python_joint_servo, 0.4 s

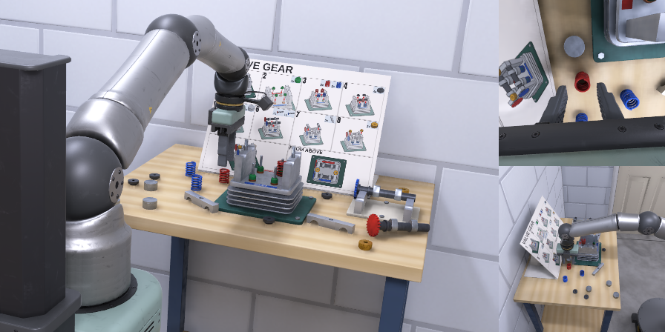R joints -3 62 -6 47 5 71 88, 745 7 60, 0 0 -100, -100 -1 0, 41. Torso joints 518. Camera -808 -461 545, 92 24 -29, 28 -96 8
arm.servo_j([-0.050, 1.078, -0.101, 0.828, 0.095, 1.239, 1.535])
arm.gripper.move(0.041)
torso.move(0.518)

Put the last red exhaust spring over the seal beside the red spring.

arm.servo_j([-0.053, 1.107, -0.101, 0.855, 0.098, 1.183, 1.534])
